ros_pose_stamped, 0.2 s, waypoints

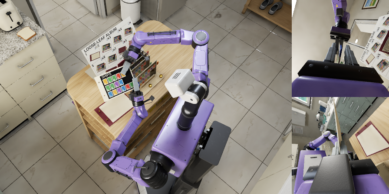R 485 -185 303, 2 90 -44, 57 -37 -73, 7. L 423 -196 256, 51 -53 68, 58 -37 -73, 30. Base. Camera 19 495 1453, 21 -45 -87, -88 -47 3
right_pose: {position: {x: 0.4852, y: -0.1846, z: 0.3031}, orientation: {x: -0.811, y: -0.250, z: -0.165, w: 0.502}}
right_gripper: {position: 0.0067}
left_pose: {position: {x: 0.4230, y: -0.1961, z: 0.2564}, orientation: {x: -0.118, y: 0.385, z: -0.818, w: 0.411}}
left_gripper: {position: 0.0297}
base: {forward: 0.0000, left: 0.0000, turn_left: 0.000}

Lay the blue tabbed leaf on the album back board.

right_pose: {position: {x: 0.4849, y: -0.1843, z: 0.3035}, orientation: {x: -0.811, y: -0.252, z: -0.170, w: 0.500}}
right_gripper: {position: 0.0001}
left_pose: {position: {x: 0.4256, y: -0.1990, z: 0.2593}, orientation: {x: -0.120, y: 0.389, z: -0.819, w: 0.405}}
base: {forward: 0.0001, left: 0.0000, turn_left: 0.000}
